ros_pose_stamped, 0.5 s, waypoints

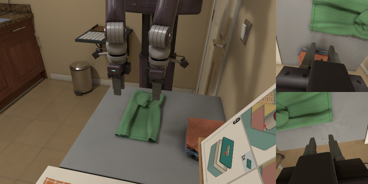R 503 -75 1010, -4 0 -100, 100 -1 -4, 35. L 501 74 1008, -4 0 -100, -100 1 4, 34. Base. Camera 1138 136 1424, -82 -18 -54, -21 98 1
right_pose: {position: {x: 0.5029, y: -0.0749, z: 1.0101}, orientation: {x: -0.710, y: -0.704, z: 0.015, w: 0.011}}
right_gripper: {position: 0.0349}
left_pose: {position: {x: 0.5010, y: 0.0739, z: 1.0079}, orientation: {x: 0.704, y: -0.710, z: -0.014, w: 0.014}}
left_gripper: {position: 0.0344}
base: {forward: 0.0000, left: 0.0000, turn_left: 0.000}

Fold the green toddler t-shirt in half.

right_pose: {position: {x: 0.5476, y: -0.0707, z: 1.0071}, orientation: {x: -0.709, y: -0.703, z: 0.039, w: 0.034}}
right_gripper: {position: 0.0318}
left_pose: {position: {x: 0.5460, y: 0.0695, z: 1.0046}, orientation: {x: 0.703, y: -0.709, z: -0.038, w: 0.039}}
left_gripper: {position: 0.0314}
